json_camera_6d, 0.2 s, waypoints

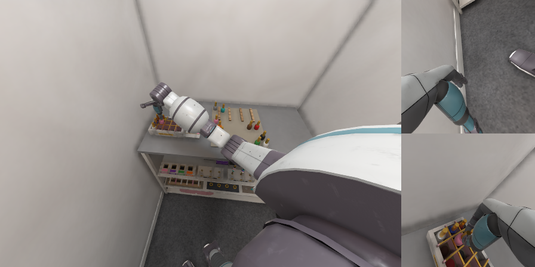R -262 -118 868, -1 65 76, -45 -68 57, 1, tips 22 43 153, 24 73 155, 9 56 79. L -334 1014 798, 4 96 28, 37 25 -90, 119, tips 22 14 152, 30 -130 154, 6 -130 154. Base. Head -32 49. Camera 1541, 0 -66 -75
{"right": {"position": [-0.262, -0.118, 0.868], "rotation": [-0.891, 0.340, -0.302, -0.455, -0.684, 0.570], "gripper": 0.001, "thumb": [0.022, 0.043, 0.153], "index": [0.024, 0.073, 0.155], "middle": [0.009, 0.056, 0.079]}, "left": {"position": [-0.334, 1.014, 0.798], "rotation": [0.929, -0.138, 0.343, 0.368, 0.246, -0.897], "gripper": 0.119, "thumb": [0.022, 0.014, 0.152], "index": [0.030, -0.130, 0.154], "middle": [0.006, -0.130, 0.154]}, "base": [0.000, 0.000, 0.000], "head": [-0.550, 0.849]}

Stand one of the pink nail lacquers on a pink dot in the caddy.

{"right": {"position": [-0.262, -0.104, 0.884], "rotation": [-0.891, 0.340, -0.303, -0.455, -0.685, 0.569], "gripper": 0.000, "thumb": [0.024, 0.055, 0.150], "index": [0.026, 0.061, 0.151], "middle": [0.009, 0.056, 0.079]}, "left": {"position": [-0.334, 1.014, 0.798], "rotation": [0.929, -0.138, 0.343, 0.368, 0.246, -0.897], "gripper": 0.119, "thumb": [0.022, 0.014, 0.152], "index": [0.030, -0.130, 0.154], "middle": [0.006, -0.130, 0.154]}, "base": [0.000, 0.000, 0.000], "head": [-0.549, 0.848]}
